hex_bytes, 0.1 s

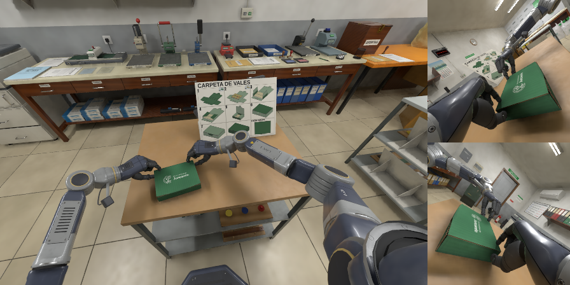R -93 544 430, -54 84 0, -84 -54 1, 12, tips 15 28 124, 15 66 126, 6 44 74, -10 41 66, -22 39 59. L -242 544 374, 41 84 34, -65 54 -53, 12, tips 15 -28 125, 15 -66 125, 6 -44 74, -10 -40 66, -21 -39 59. Base. Camera 586, 0 70 71, 100 0 0

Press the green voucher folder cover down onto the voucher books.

8007FB805800800800E1A8008008008008008008008008008008008008008008007FB802808800800800E21800800800800800800800800800800800800800800800800800800
